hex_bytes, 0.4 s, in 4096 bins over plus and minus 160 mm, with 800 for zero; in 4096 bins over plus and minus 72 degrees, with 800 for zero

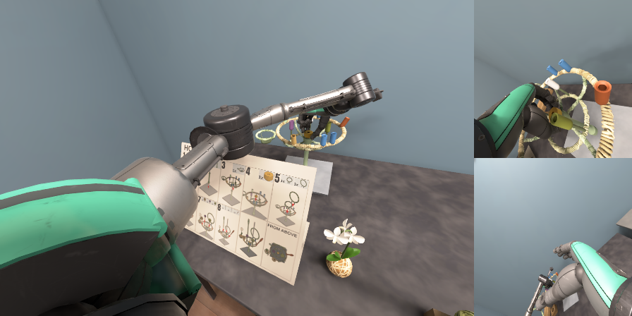R 432 -14 0, -58 -4 81, 81 5 58, 96, tips 15 -12 123, 21 106 124, 4 106 125, -13 107 122, -28 104 102. L 217 319 555, -21 97 14, 28 19 -94, 27, tips 15 -25 124, 23 -66 125, 7 -67 126, -10 -40 66, -21 -39 60. Base. Head 48 28. Camera 521, -9 57 81, 99 15 0

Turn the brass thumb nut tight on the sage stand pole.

8008008008008008000008008008008008008008008008008008008008008008007FF8038068BA8D9C58EAD80D7897E880180D7F58008497EA8007FF7E28098007D6800800800800800
